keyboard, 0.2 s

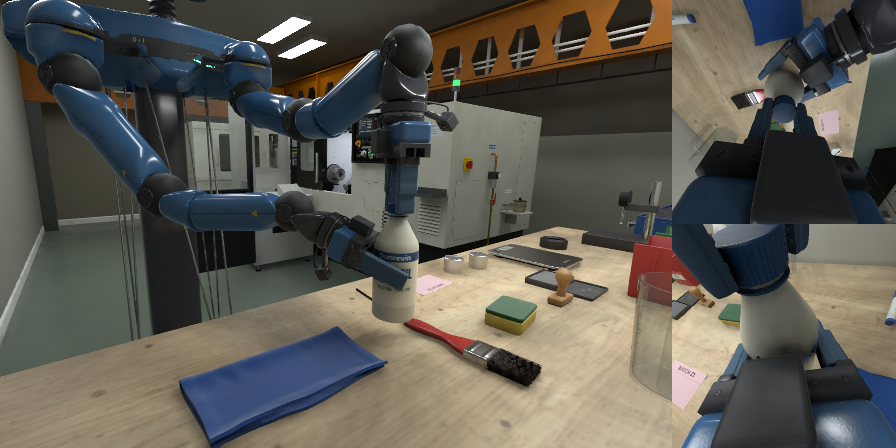R 114 181 530, 85 37 -37, -40 0 -92, 74. L 102 71 536, 0 100 0, -23 0 97, 33. Camera 303, 0 19 98, 100 -1 0

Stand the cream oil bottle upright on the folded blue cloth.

R> x10 L> a1 r1 z17
